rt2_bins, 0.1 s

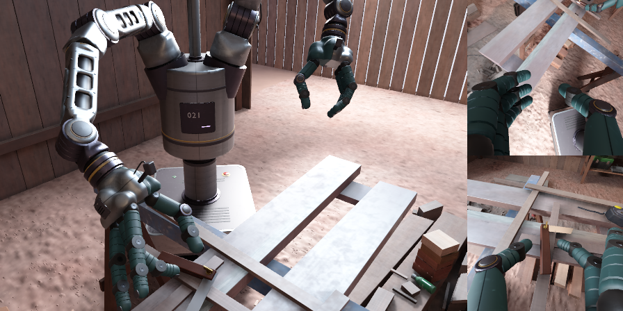R 1075 -46 817, 46 65 -61, 84 -54 6, 62, tips 0 -47 232, 37 151 218, 0 43 235, -37 152 216. L 538 413 958, 55 -26 -79, -20 -96 18, 66, tips 0 49 232, 37 -46 235, 0 -46 234, -37 -46 234. Camera 1734 4 1393, -89 9 -45, 10 100 0

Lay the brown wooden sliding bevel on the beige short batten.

0 124 126 136 128 128 128 170 128 128 128 128 128 128 128 128 128 128 129 127 128 128 128 128 128 128 170 128 128 128 128 128 128 128 128 128 128 128 128
